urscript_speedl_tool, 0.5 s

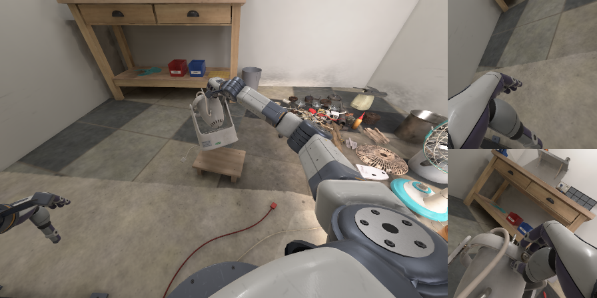R -66 312 758, -29 79 53, -38 -61 69, 6, tips 18 31 124, 24 54 125, 3 51 124, -12 59 120, -28 60 109. L -475 442 183, 0 100 0, 50 0 -87, 96, tips 15 12 123, 21 -106 124, 4 -106 125, -13 -107 122, -28 -104 102. Base. Head -30 42. Camera 771, 0 67 74, 100 0 0

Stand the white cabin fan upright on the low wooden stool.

speedl(in_tool([0.017, -0.050, 0.066, 0.00, 0.00, 0.00]), a=5) # right
rq_move(255) # right
set_thumb([0.000, 0.000, 0.000]) # right
set_index([0.000, 0.000, 0.000]) # right
set_middle([0.000, 0.000, 0.000]) # right
set_ring([0.000, 0.000, 0.000]) # right
set_little([0.000, 0.000, 0.000]) # right
speedl(in_tool([0.000, 0.000, 0.000, 0.00, 0.00, 0.00]), a=5) # left
rq_move(0) # left
set_thumb([0.000, 0.000, 0.000]) # left
set_index([0.000, 0.000, 0.000]) # left
set_middle([0.000, 0.000, 0.000]) # left
set_ring([0.000, 0.000, 0.000]) # left
set_little([0.000, 0.000, 0.000]) # left
set_base([0.000, 0.000, 0.000])
set_head([0.00, 0.00])
